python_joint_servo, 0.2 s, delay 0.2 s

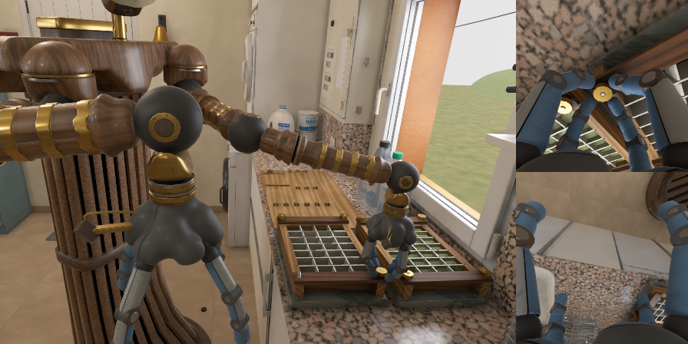R joints 74 96 -81 106 98 -97 -57, 615 -469 323, 0 0 -100, 0 100 0, 195, tips 0 -110 179, 109 0 179, 0 109 179, -109 0 179. L joints -36 87 100 55 -93 -80 26, 866 102 113, -1 0 -100, -71 -71 0, 36, tips 0 28 179, 28 0 179, 0 -28 179, -27 0 179. Torso joints 428. Base. Camera 895 -788 697, -41 84 -35, 89 45 4
right.servo_j([1.287, 1.671, -1.420, 1.853, 1.706, -1.685, -0.989])
right.gripper.move(0.195)
right.move_thumb(0.000, -0.110, 0.179)
right.move_index(0.109, 0.000, 0.179)
right.move_middle(0.000, 0.109, 0.179)
right.move_ring(-0.109, 0.000, 0.179)
left.servo_j([-0.632, 1.512, 1.751, 0.967, -1.626, -1.389, 0.448])
left.gripper.move(0.036)
left.move_thumb(0.000, 0.028, 0.179)
left.move_index(0.028, 0.000, 0.179)
left.move_middle(0.000, -0.028, 0.179)
left.move_ring(-0.027, 0.000, 0.179)
torso.move(0.428)
base.move(0.000, 0.000, 0.000)

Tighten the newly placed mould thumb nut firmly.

left.servo_j([-0.635, 1.505, 1.740, 0.972, -1.608, -1.393, 1.219])
left.move_thumb(0.000, 0.027, 0.178)
left.move_index(0.027, 0.000, 0.179)
left.move_middle(0.000, -0.028, 0.178)
